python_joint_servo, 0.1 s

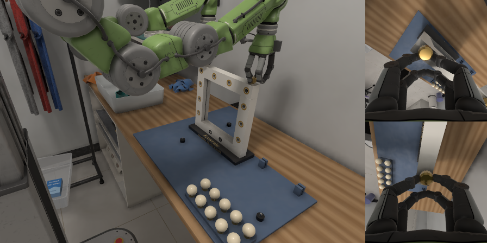R joints -6 39 48 29 113 156 104, 649 -144 1134, 1 0 -100, 97 26 1, 19, tips 18 -17 145, 18 18 145, -18 4 141, -18 -5 140. L joints -8 32 68 12 121 147 -101, 621 123 1132, -1 0 -100, 65 -76 0, 15, tips 19 14 144, 18 -17 145, -18 -4 140, -18 5 140. Torso joints 797. Base. Camera 40 -646 1391, 46 74 -50, 86 -52 2
right.servo_j([-0.096, 0.689, 0.845, 0.500, 1.971, 2.723, 1.809])
right.gripper.move(0.019)
right.move_thumb(0.018, -0.017, 0.145)
right.move_index(0.018, 0.018, 0.145)
right.move_middle(-0.018, 0.004, 0.141)
right.move_ring(-0.018, -0.005, 0.140)
left.servo_j([-0.134, 0.560, 1.186, 0.206, 2.115, 2.561, -1.763])
left.gripper.move(0.015)
left.move_thumb(0.019, 0.014, 0.144)
left.move_index(0.018, -0.017, 0.145)
left.move_middle(-0.018, -0.004, 0.140)
left.move_ring(-0.018, 0.005, 0.140)
torso.move(0.797)
base.move(0.000, 0.000, 0.000)

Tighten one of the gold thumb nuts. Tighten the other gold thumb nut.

right.servo_j([-0.096, 0.690, 0.847, 0.496, 1.971, 2.723, 1.804])
right.gripper.move(0.004)
right.move_thumb(0.018, 0.019, 0.124)
right.move_index(0.016, -0.034, 0.101)
right.move_middle(-0.018, -0.031, 0.111)
right.move_ring(-0.018, 0.030, 0.112)
left.servo_j([-0.134, 0.562, 1.181, 0.207, 2.117, 2.559, -1.761])
left.gripper.move(0.000)
left.move_thumb(0.019, -0.022, 0.120)
left.move_index(0.017, 0.035, 0.104)
left.move_middle(-0.018, 0.033, 0.110)
left.move_ring(-0.018, -0.032, 0.110)
